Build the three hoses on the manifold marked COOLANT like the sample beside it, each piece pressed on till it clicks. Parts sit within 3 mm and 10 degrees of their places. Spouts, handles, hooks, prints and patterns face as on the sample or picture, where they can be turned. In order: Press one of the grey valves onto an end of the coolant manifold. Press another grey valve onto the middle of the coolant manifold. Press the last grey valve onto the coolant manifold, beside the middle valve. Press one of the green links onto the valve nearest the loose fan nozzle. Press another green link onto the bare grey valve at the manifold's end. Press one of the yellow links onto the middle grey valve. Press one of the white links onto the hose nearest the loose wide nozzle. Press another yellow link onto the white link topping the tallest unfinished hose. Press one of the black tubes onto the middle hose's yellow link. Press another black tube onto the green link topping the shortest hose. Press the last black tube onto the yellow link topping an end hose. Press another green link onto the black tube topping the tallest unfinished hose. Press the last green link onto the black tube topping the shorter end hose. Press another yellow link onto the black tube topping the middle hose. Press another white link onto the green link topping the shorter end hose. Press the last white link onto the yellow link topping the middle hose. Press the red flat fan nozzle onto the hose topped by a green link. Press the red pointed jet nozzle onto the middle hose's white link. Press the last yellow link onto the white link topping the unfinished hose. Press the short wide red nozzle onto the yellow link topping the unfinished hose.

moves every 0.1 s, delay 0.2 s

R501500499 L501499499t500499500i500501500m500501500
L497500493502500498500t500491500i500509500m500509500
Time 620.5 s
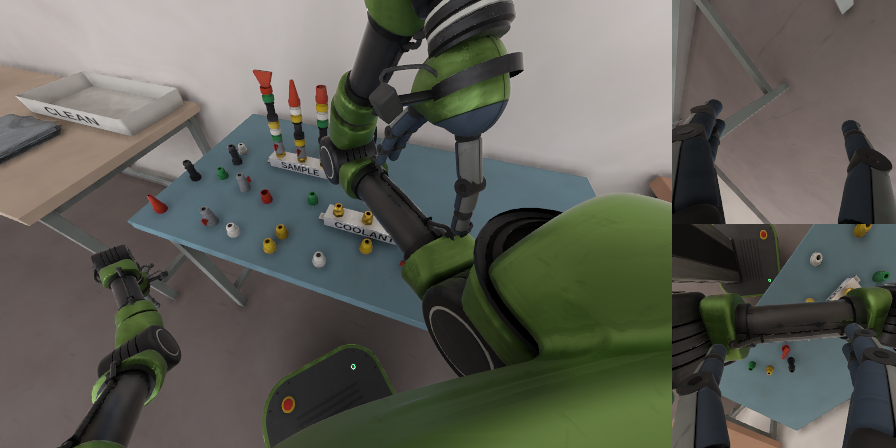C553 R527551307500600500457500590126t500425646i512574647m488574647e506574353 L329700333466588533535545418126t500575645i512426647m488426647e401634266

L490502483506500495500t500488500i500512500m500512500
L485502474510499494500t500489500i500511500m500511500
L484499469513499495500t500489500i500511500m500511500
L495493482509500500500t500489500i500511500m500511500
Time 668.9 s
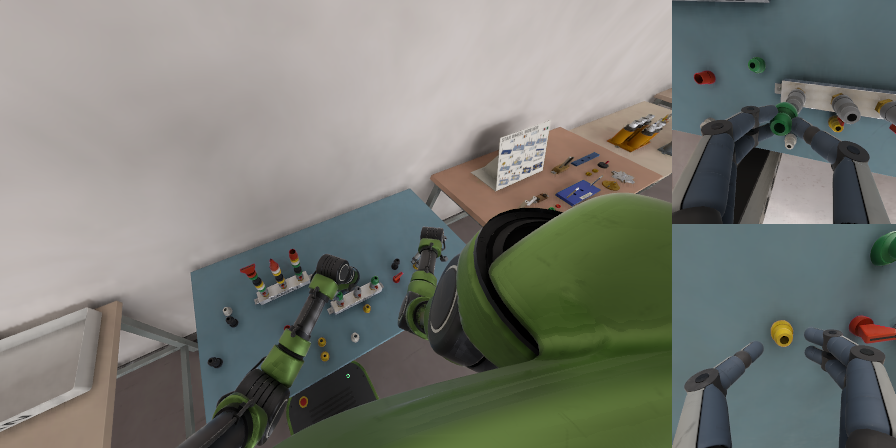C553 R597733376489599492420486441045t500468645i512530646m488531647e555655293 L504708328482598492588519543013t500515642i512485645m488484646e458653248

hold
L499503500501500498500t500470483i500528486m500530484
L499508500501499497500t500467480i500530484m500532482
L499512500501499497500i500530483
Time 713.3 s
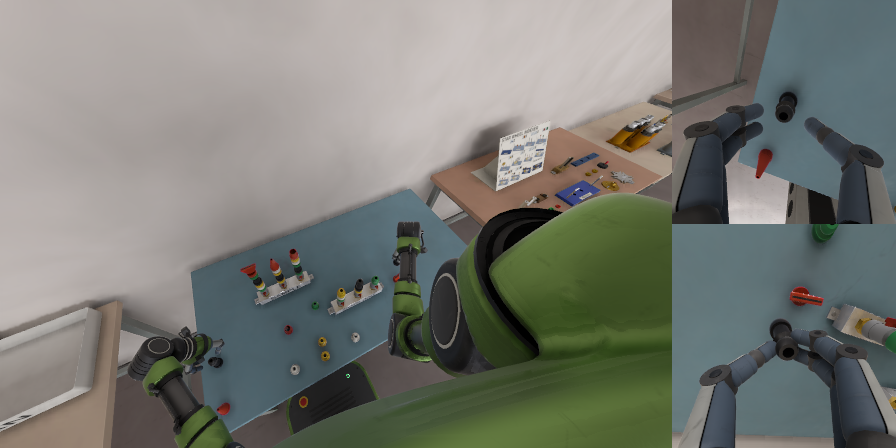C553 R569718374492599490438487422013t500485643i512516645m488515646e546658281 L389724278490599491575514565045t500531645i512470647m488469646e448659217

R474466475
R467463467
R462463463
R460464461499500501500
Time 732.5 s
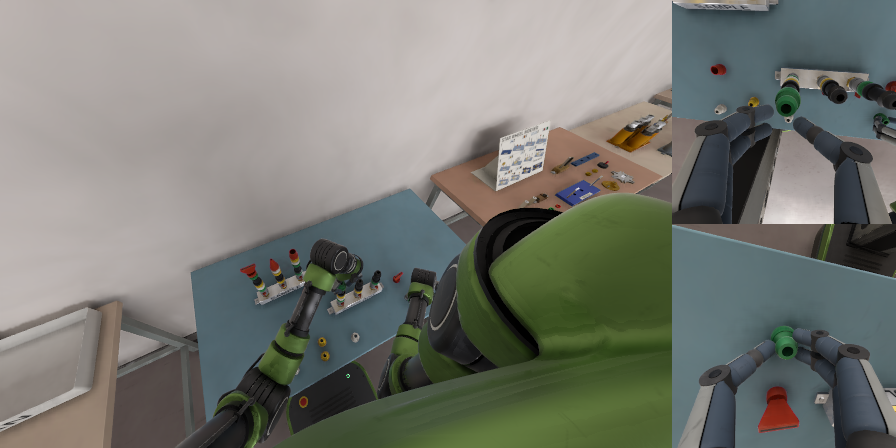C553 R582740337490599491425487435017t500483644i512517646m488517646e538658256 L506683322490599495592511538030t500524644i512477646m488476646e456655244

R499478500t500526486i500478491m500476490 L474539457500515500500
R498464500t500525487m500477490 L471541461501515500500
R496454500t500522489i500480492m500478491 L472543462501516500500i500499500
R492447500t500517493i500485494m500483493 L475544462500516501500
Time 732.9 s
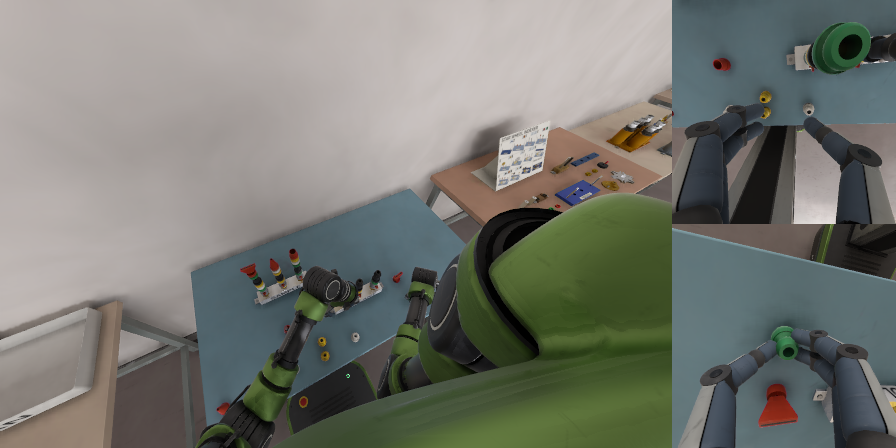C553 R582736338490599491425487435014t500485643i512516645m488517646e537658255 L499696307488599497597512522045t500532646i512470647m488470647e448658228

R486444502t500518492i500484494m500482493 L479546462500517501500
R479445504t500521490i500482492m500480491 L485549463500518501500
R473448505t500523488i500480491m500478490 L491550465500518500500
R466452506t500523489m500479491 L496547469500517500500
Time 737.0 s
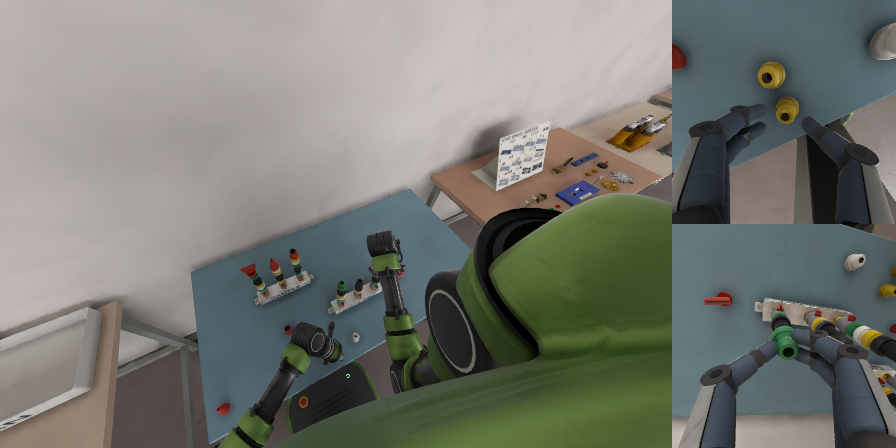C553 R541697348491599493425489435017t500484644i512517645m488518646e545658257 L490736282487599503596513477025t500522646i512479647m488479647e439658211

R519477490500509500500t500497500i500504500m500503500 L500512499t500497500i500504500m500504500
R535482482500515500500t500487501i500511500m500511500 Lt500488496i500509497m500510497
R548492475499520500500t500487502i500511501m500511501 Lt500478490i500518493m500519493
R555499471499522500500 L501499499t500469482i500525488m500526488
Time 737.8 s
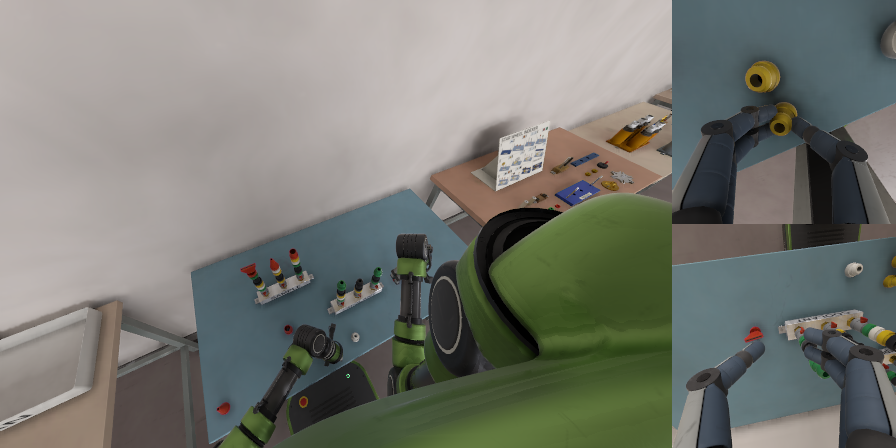C553 R566691336487599496407487466044t500469645i512530646m488530647e540657251 L491737282487599503596513477014t500515643i512484646m488484646e439658212

R552508473499521499500 L545468517t500479490i500519492
R545510478499518499500 L549468522m500520491
R532512484500513499500 L547466527
R520513490500510499500 L542466529
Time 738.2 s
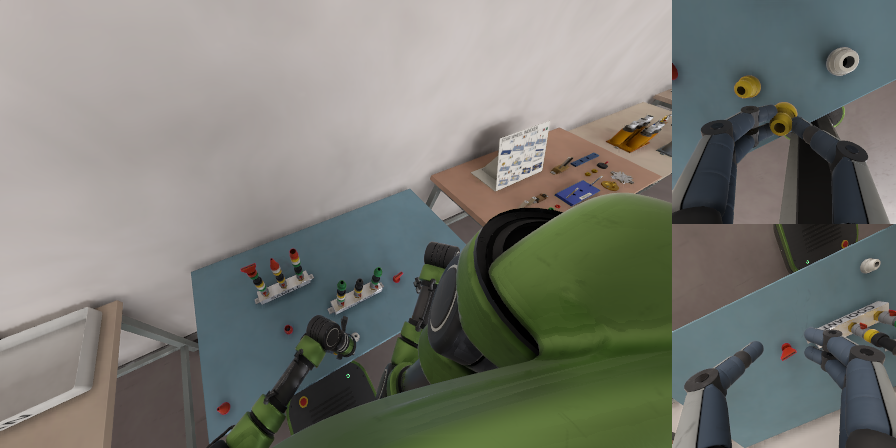C553 R584694326486599499401486491045t500468645i512531646m488530647e535657252 L505727288487599503596513476014t500515643i512484646m488484646e444659221

R510509494 L527475521
Lt500480491m500520492
hold
R498499498500500500500
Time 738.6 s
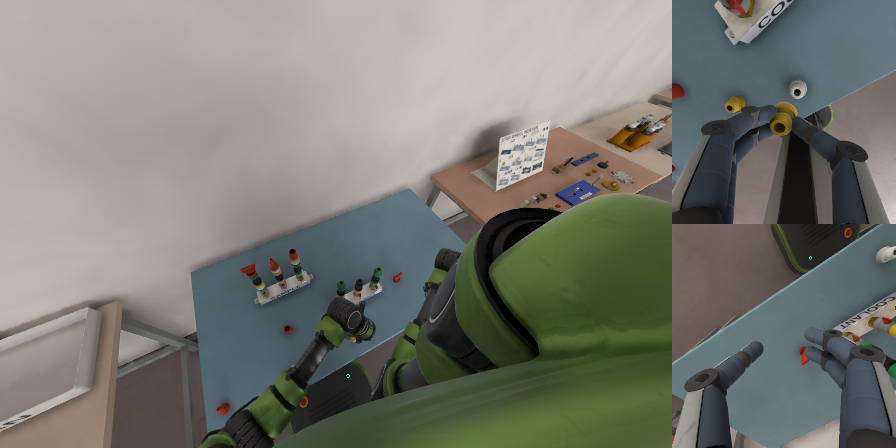C553 R590697324487599500401487500045t500468645i512531646m488530647e533657253 L515718295487599503596514477014t500515644i512484646m488484646e452658230

hold
L500499499
R500500499 Lt500480491i500518493m500519492
L501495502
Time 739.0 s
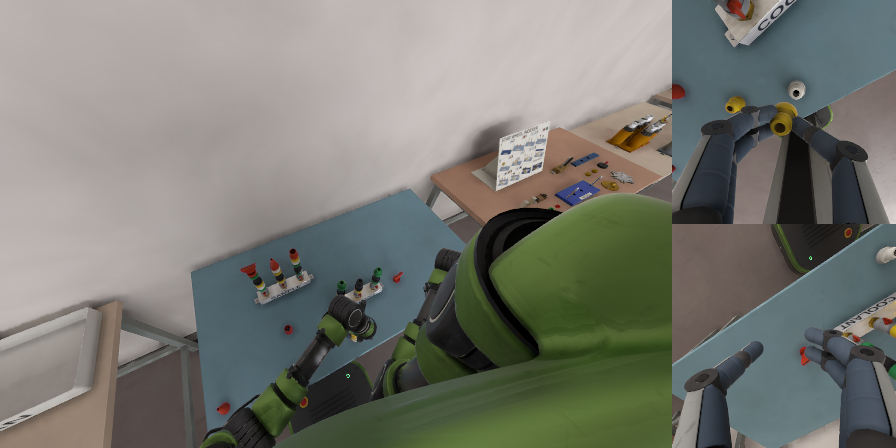C553 R590697324487599500401487500045t500468645i512531646m488530647e534657253 L516718296487599503596513477014t500515644i512484646m488484646e452658231

L501488507500501500500
L503479516
L507471526t500481491i500517493
L511466534
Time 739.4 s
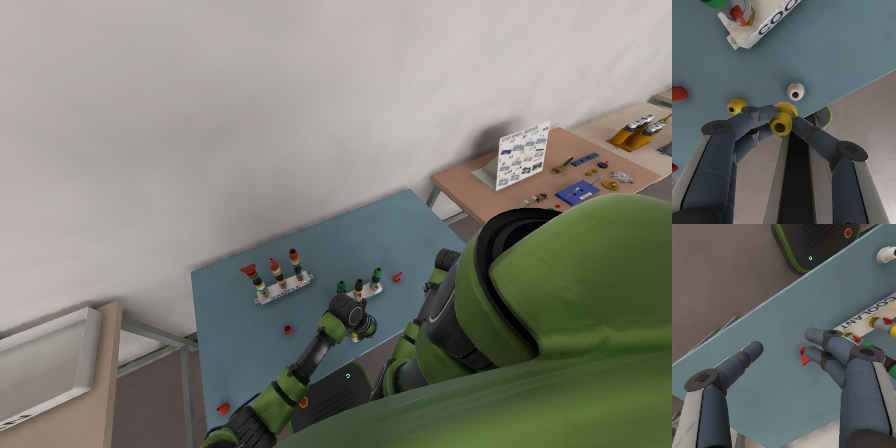C553 R590697324487599500401487500045t500468645i512531646m488530647e534657253 L516714298487599503596513476014t500515644i512484646m488484646e453658232

L514464539500500501500
L515463542
L515463543
L513464544
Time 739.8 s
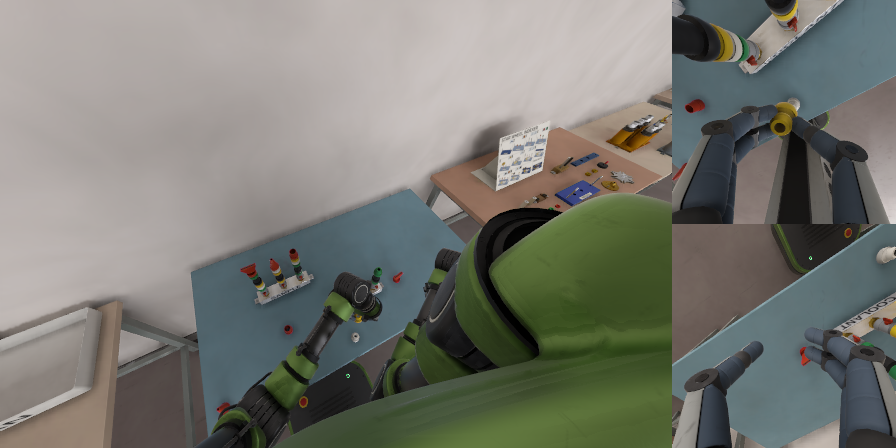C553 R590697324487599500401487500045t500468645i512531646m488530647e534657253 L521701313486599503596514476014t500515644i512484646m488484646e461654244

L510466545
L505471545
L499479542500500501500
L495490534
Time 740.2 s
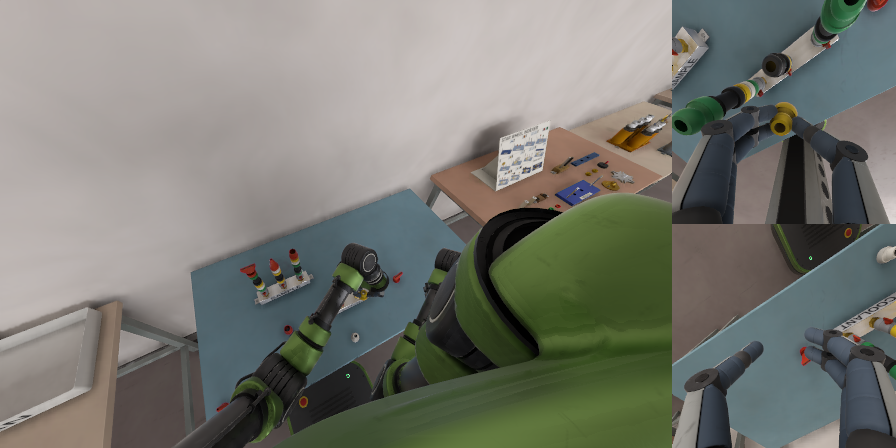C553 R589697324487599500401487500045t500468645i512531646m488530647e533657253 L525690329486599503596514476014t500515644i512484646m488484646e469647258

L494500523
L495505512
hold
hold
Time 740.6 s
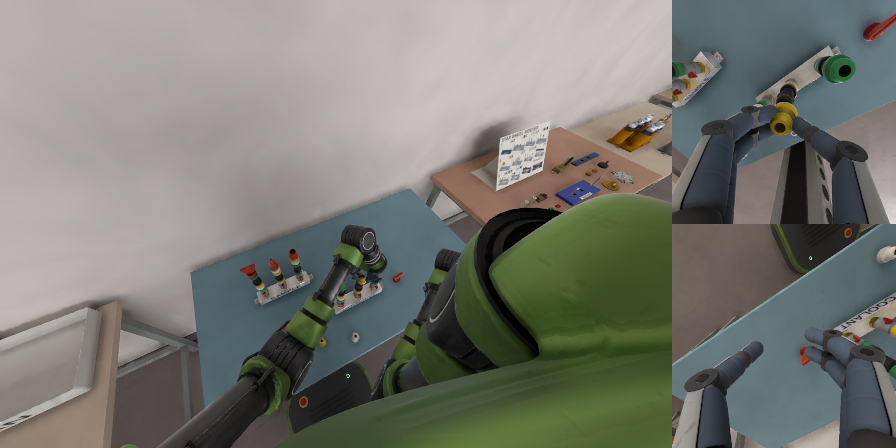C553 R589697323487599500401487500045t500468645i512531646m488530647e533657252 L523689337485599503596515475014t500515644i512484646m488484646e471642266

hold
L499504499t500477489i500521491m500522490
L499509499t500466479i500531484m500532483
L498513499t500464477i500532483m500533482
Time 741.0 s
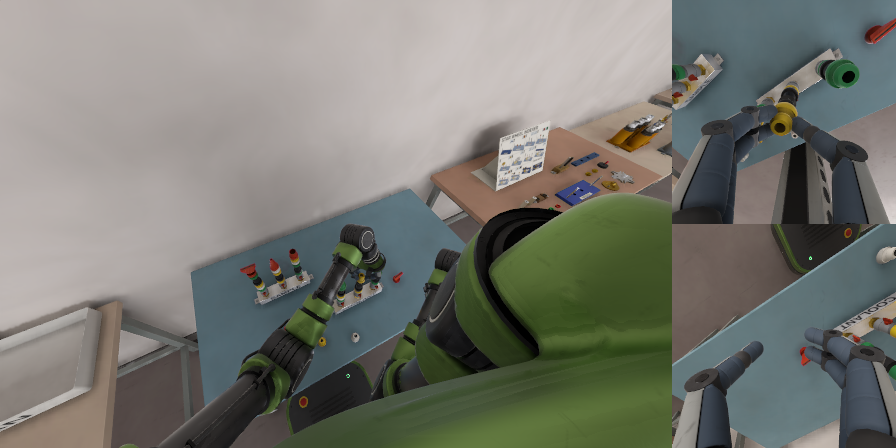C553 R590697324487599500401487500045t500468645i512531646m488530647e533657253 L523690338485599503596515476014t500515644i512484646m488484646e471642266

L499514498t500464476i500532482m500533481
L499515498
L500516498
L500517498
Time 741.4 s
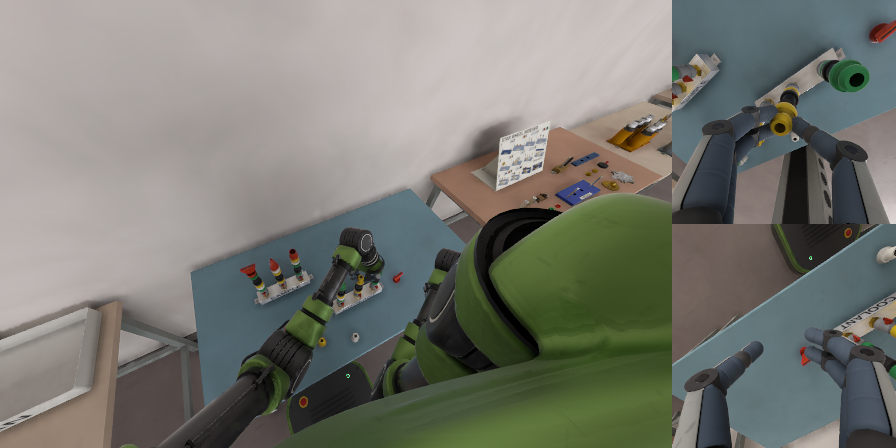C553 R590697324487599500401487500045t500468645i512531646m488530647e534657252 L523696338485599503596515476013t500515643i512485646m488484646e470643266

L500517499
L499518498t500464475i500531483m500532483
L499518498
L498514497
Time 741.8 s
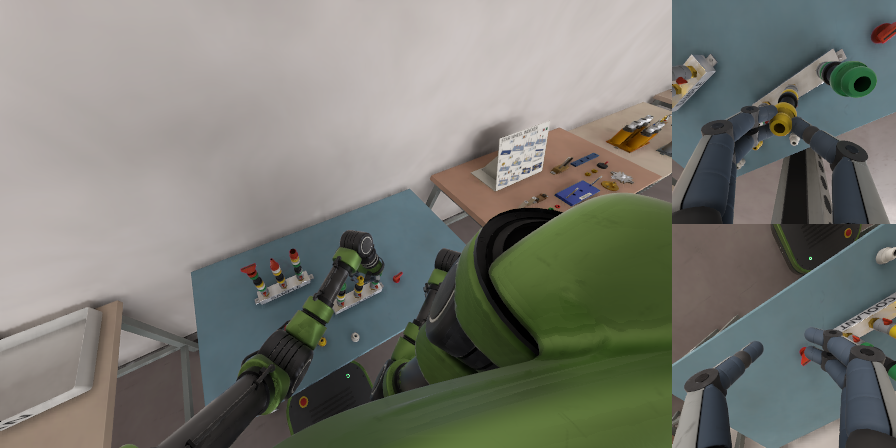C553 R590697324487599500401487500045t500468645i512531646m488530647e534657254 L524697339486599504596515476013t500514643i512484645m488484645e471642267

L498509497
L498503497
L498498498
L498497497
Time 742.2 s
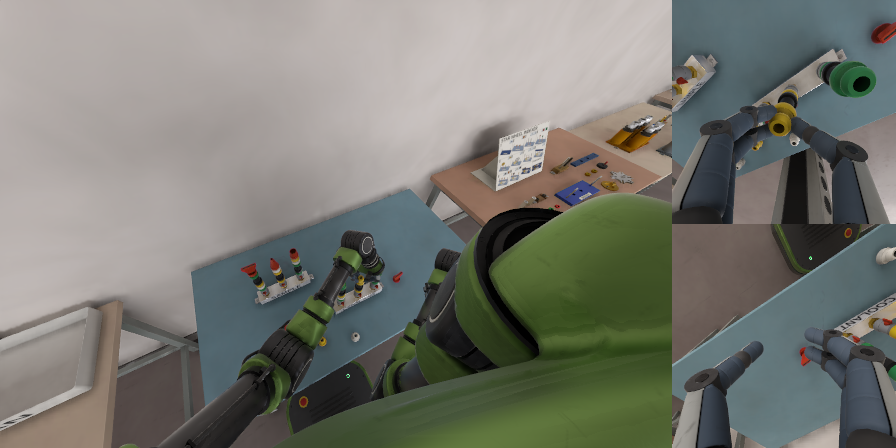C553 R590697324487599500401487500045t500468645i512531646m488530647e534657253 L523697338485599503596515476013t500514642i512484645m488483645e471642266

hold
hold
hold
hold
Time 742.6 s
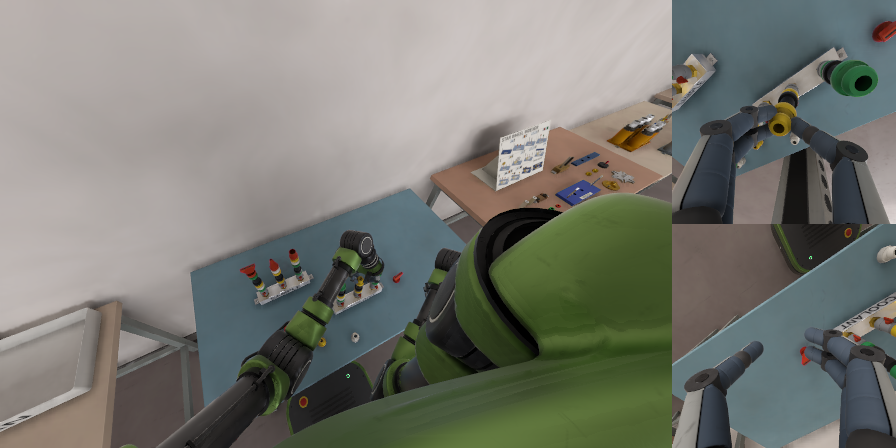C553 R589697323487599500401487500045t500468645i512531646m488530647e533657252 L523697337485599503596515476013t500514642i512484645m488483645e470643265

R499488499500496500500 L500499499t500472484i500525489m500526489
R497475500500492500500 L500498499t500490496i500509497m500509497
R490461503500488500500 L500489499500499500500t500501500i500499500m500499500
R480453506500484500500 L499476498t500502500i500498500m500498500
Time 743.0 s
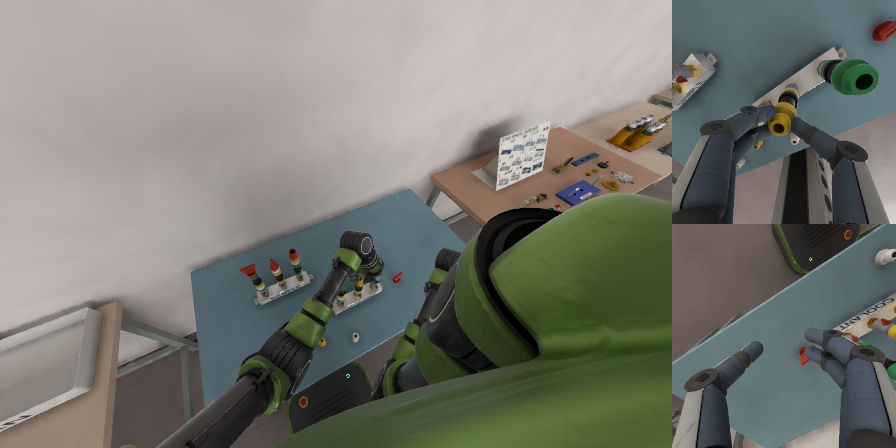C553 R589694324487599499401487496045t500468645i512531646m488530647e534657253 L523697337485599503596515476014t500514643i512484645m488483646e470643265

R466454511500481500500 L496459497t500502500i500497500m500497500
R454459513500480500500 L490450493500498500500t500504500i500496500m500496500
R443470515500479501500 L477452485500497500500t500513501i500489500m500489500
R437480515500479501500 L464460477500496500500t500513502i500489501
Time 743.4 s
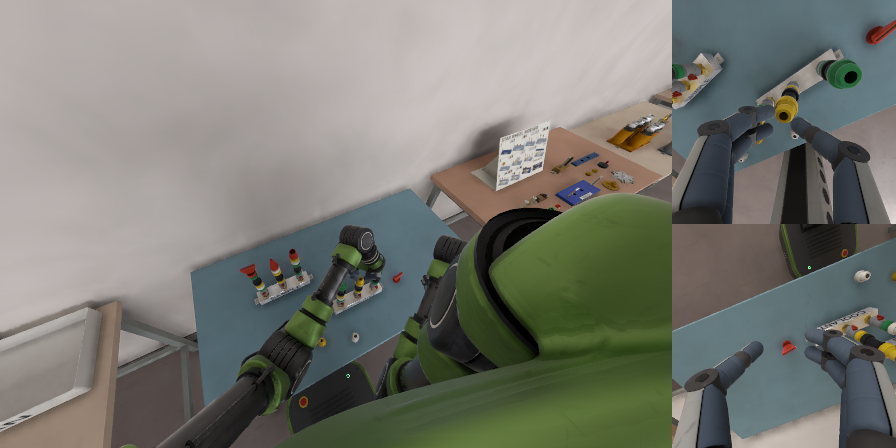C553 R579678327488599496404487475045t500468645i512531646m488530647e537658254 L522686337486599503596515477020t500517643i512481646m488480646e470643265

R434489514500479501500 L452475470500495500500t500511502m500492501
R432494511500479501500 L446490466500495500500
R431497508501479501500 L443502464499494500500i500498500
R431500506501479501500 L443510464499494501500m500499500
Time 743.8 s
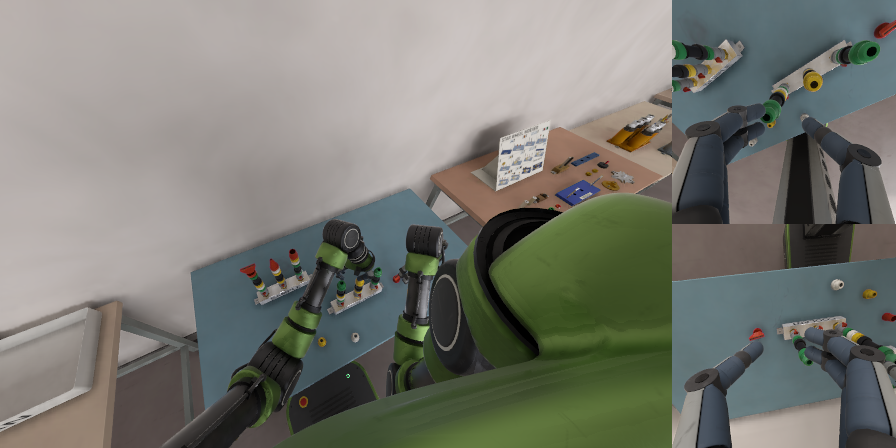C553 R557673333489599493413487452045t500468645i512531646m488530647e542658253 L507675328486599503597514482043t500530645i512471647m488470647e462649257

R430501503500479501500 L443514465499493501500t500501500i500499500
R430502500500479501500 L444515465500493501500
R430501496500479501500 L444515465500493500500
R431502492500479501500 L443515465500492500500
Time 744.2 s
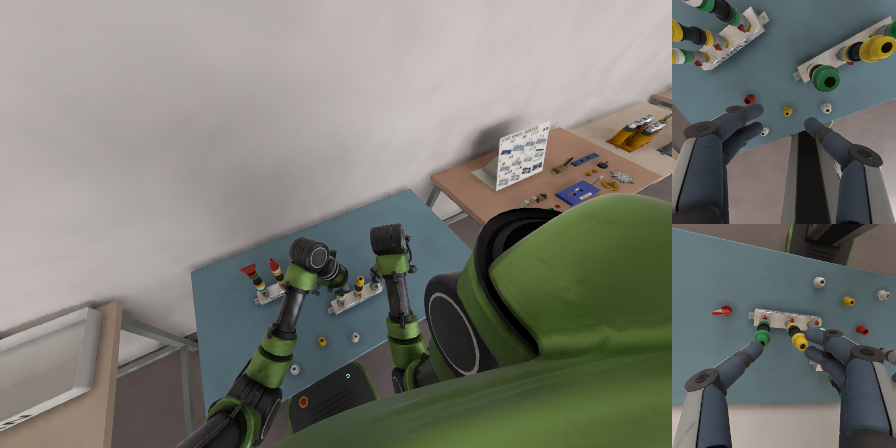C553 R530673334492599490431487429045t500468645i512531646m488530647e547658256 L485680315486599501599514491045t500532645i512470647m488469647e452656243

R431501487500479501500 L443515465499491500500
R432502484500479501500 L443515465500491501500
R433502480500479501500 L444514466500491501500
R434502476500479502500 L444514466500491501500
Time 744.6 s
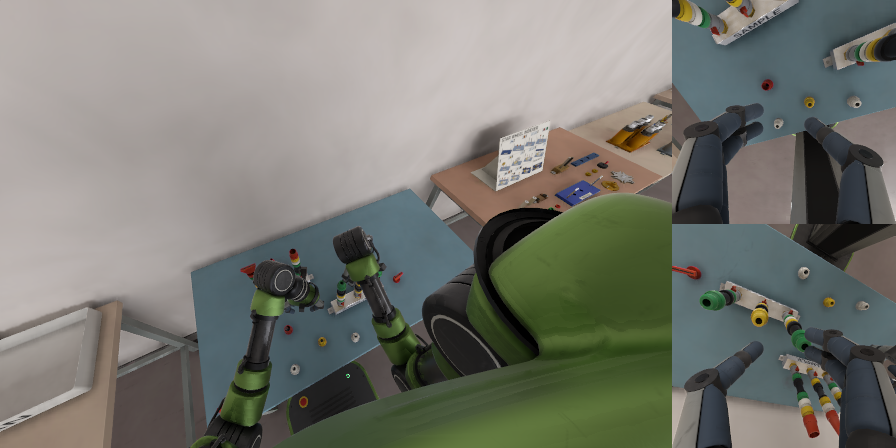C553 R510674331494599489449487415045t500468645i512531646m488530647e548659262 L468684305486599500599514500045t500532645i512470647m488469647e445659226

R436501472500479502500 L444513466500490501500
R438501469500479501500 L444513466500489501500
R440502465500479501500 L444513466500489501500
R442502462499479501500 L444513466500488500500
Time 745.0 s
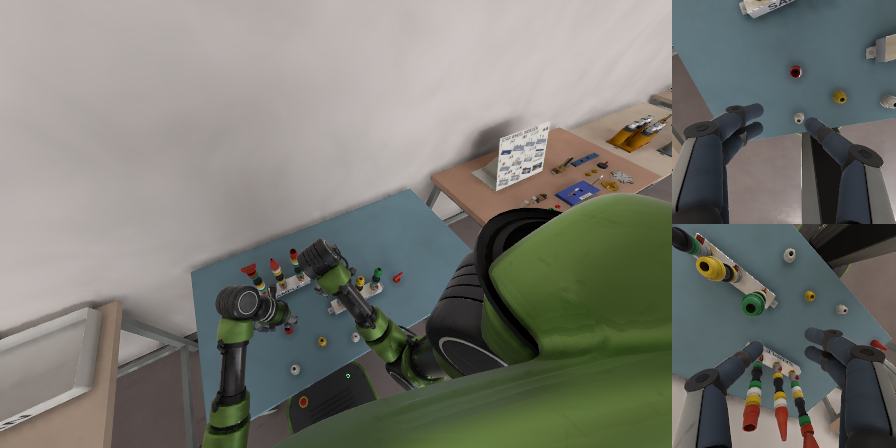C553 R487674322497599488472487405045t500468645i512531646m488530647e544659268 L448689293486599499598514512045t500532645i512470647m488469647e445658210

R444502459499479501500 L444513466500487501500
R446501457499479501500 L444513466501486501500
R448502454500479501500 L444512466502485502500
R451504451500479501500 L444512466503485502500
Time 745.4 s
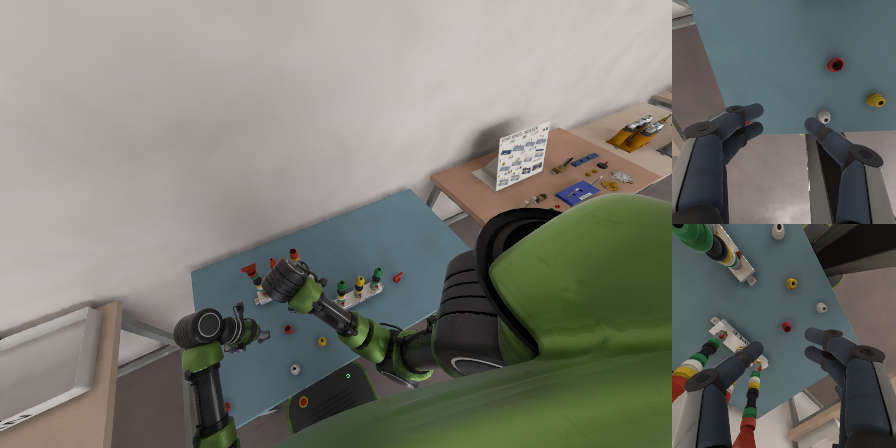C553 R465675307501599487500487401045t500468645i512531646m488530647e537659271 L426695280487599497595513529045t500532645i512469647m488469647e453657202

R453507449500479501500 L444512466503484503500
R456512448499479501500 L444512466503483504500
R459520449499479501500 L444512466502483504500
R463528451499479501500 L444512466501482504500
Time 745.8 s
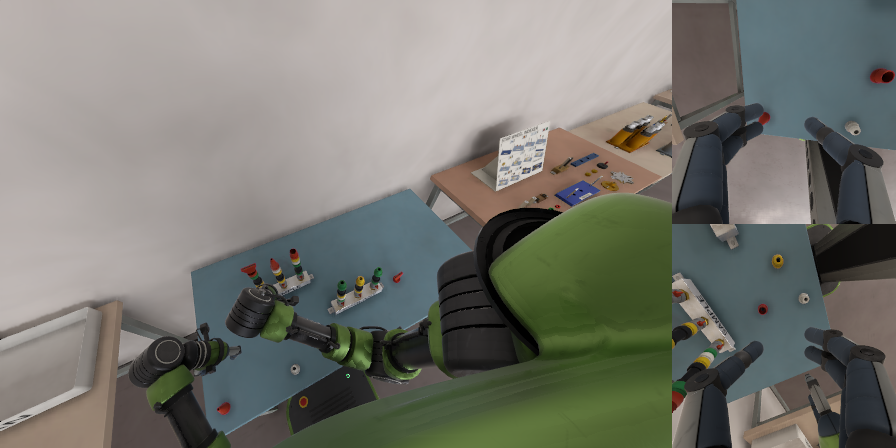C553 R451677292503599488522487403045t500468645i512531646m488530647e529658270 L408698270486599498588513545045t500532645i512469647m488469647e462656204

R470540458500479501500 L443512466500483503500
R477551466499479501500 L443512466500483503500
R486561478499479500500 L442511467499483502500
R493565488499479501500 L443511467499483500500
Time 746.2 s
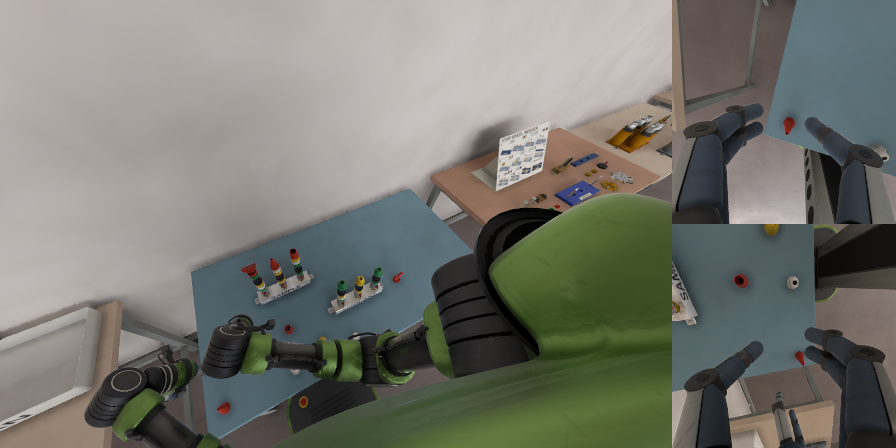C553 R439689277506599489546487412045t500468645i512531646m488530647e526657268 L389703258484599497576515563045t500532645i512469647m488469647e462657213

R498562496500481501500 L442511467498483499500
R501555499500484501500 L443511466498483498500
R502542500500488501500 L443511466498483497500
R502530500500491501500 L443511465498484496500
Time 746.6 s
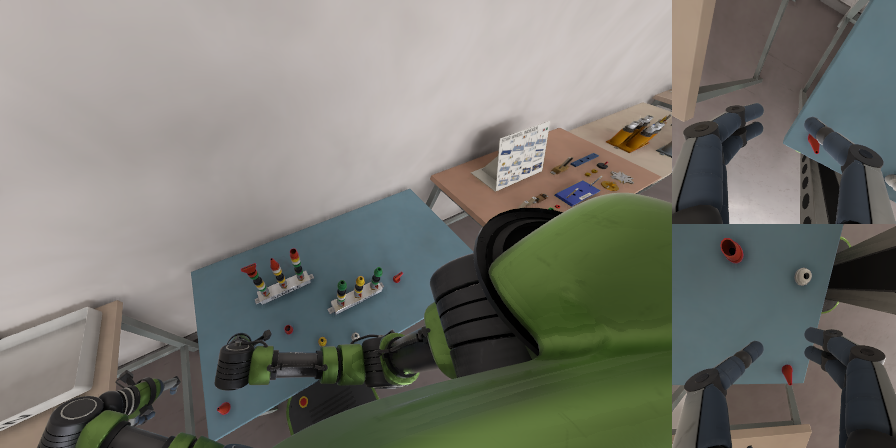C553 R437710274509599490566487426045t500468645i512531646m488530647e530658268 L369707246487599492562515577045t500532645i512469647m488469647e449659219

R501516500 L443510465499483496500
L444510465499482497500
L445510465500480499500
L447510466500480500500
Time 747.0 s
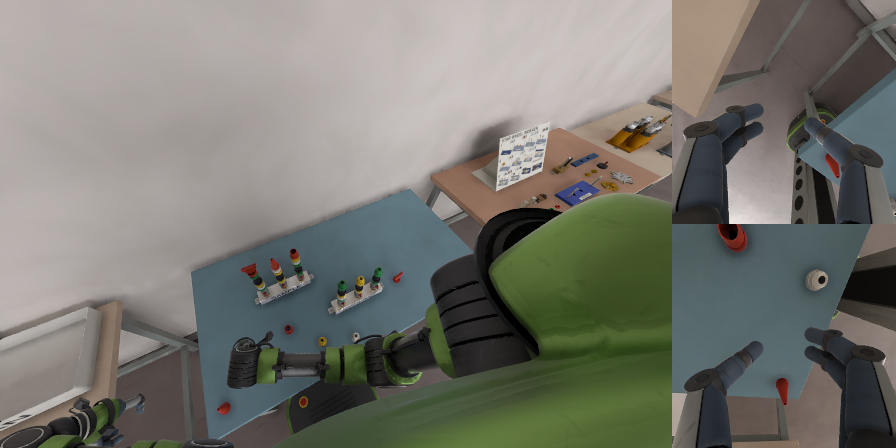C553 R438718274510599491571487431045t500468645i512531646m488530647e531658268 L346712233495599489543512589045t500532645i512469647m488469647e430658221

L452511469500481501500
L459511473499483501500
L469511480499487501500
L479509486500490501500
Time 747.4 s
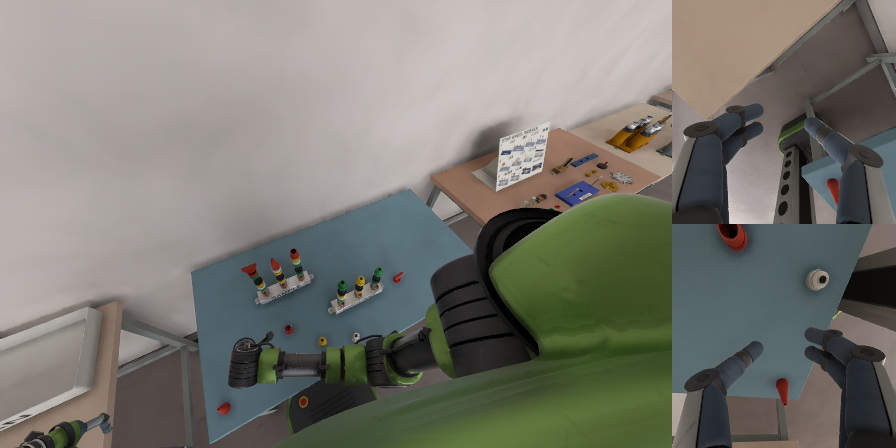C553 R438718274509599491571487431045t500468645i512531646m488530647e532658268 L331716224497599488524512596045t500532645i512469647m488469647e414654219

L490506493
hold
L501500499
hold
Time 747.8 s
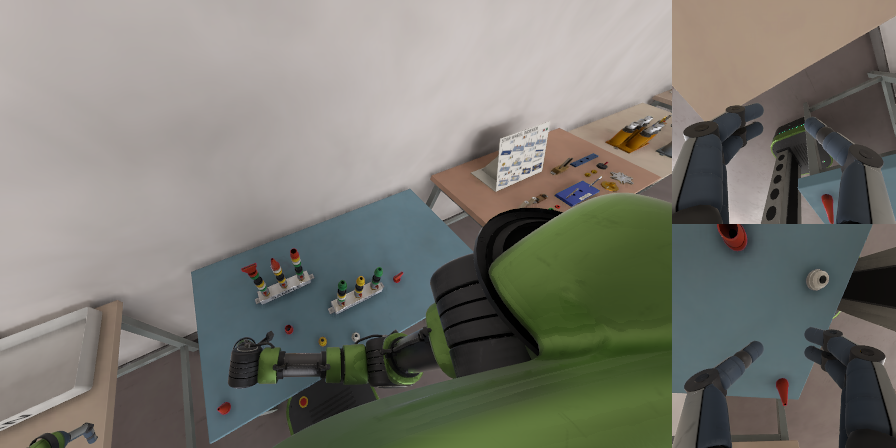C553 R438718274509599491571487431045t500468645i512531646m488530647e532658268 L325719220498599488515512598045t500532645i512469647m488469647e410652217

hold
R501500499
hold
R502500500 L502498500
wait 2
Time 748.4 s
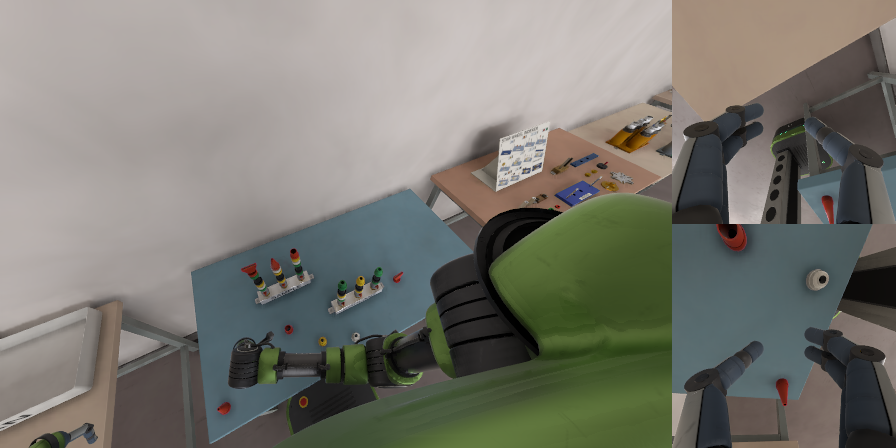C553 R438718274509599491571487431045t500468645i512531646m488530647e532658268 L325719220498599488515512598045t500532645i512469647m488469647e410652217

hold
hold
B499497500
B498490500
B497480500
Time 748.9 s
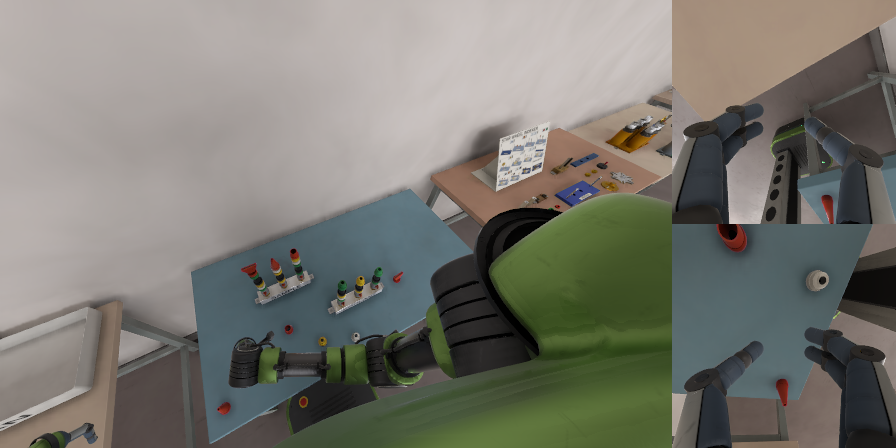C553 R438718274509599491571487431045t500468645i512531646m488530647e532658268 L325718220498599488516512598045t500532645i512469647m488469647e410652217

B496469501
B494459501
B493451500
B492444500
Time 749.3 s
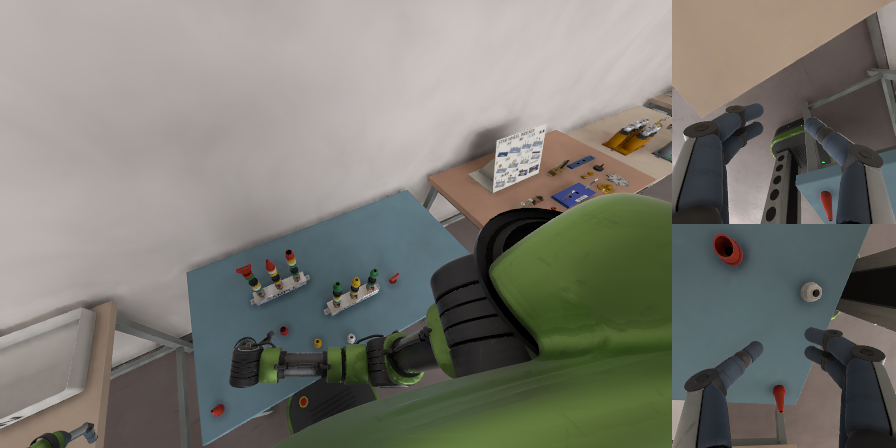C553 R440718275510599491571487431045t500468645i512531646m488530647e538658270 L327719221498599488516512598045t500532645i512469647m488469647e415652219

B491439501
B491436501
B491435501
B491435501
